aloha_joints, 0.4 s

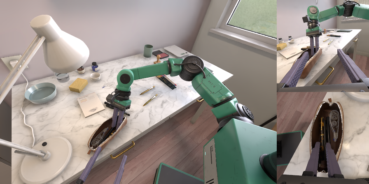R joints -63 143 52 75 -35 66 -57, 508 -65 33, -2 48 -87, 97 -21 -14, 16. L joints 22 44 -16 96 -52 71 -73, 447 76 107, 9 -99 -7, -100 -9 0, 80. Torso joints 496. Camera 341 197 539, 21 -70 -68, -93 -36 8
[0.387, 0.764, -0.281, 1.670, -0.900, 1.234, -1.276, 1.00, -1.101, 2.498, 0.911, 1.303, -0.609, 1.160, -1.001, 0.20, 0.496]

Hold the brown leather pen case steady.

[0.386, 0.765, -0.280, 1.671, -0.899, 1.234, -1.277, 1.00, -1.078, 2.502, 0.914, 1.293, -0.600, 1.187, -0.995, 0.20, 0.496]
